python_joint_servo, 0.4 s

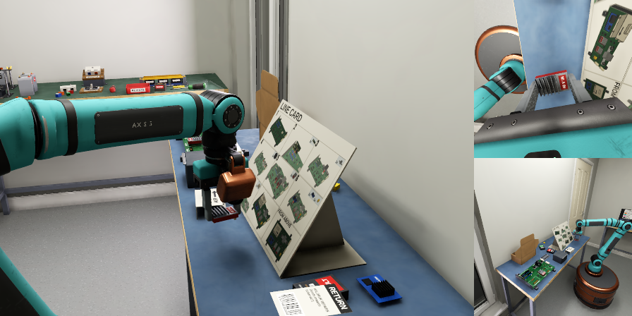R joints -44 -26 123 0 84 107, 298 230 953, 0 -1 -100, 88 47 0, 57. Base. Camera 399 -696 1422, -7 94 -35, 100 6 -2
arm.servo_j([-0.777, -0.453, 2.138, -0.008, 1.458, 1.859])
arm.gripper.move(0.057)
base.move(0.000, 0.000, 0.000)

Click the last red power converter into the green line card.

arm.servo_j([-1.019, -0.328, 1.981, 0.001, 1.486, 1.586])
arm.gripper.move(0.047)
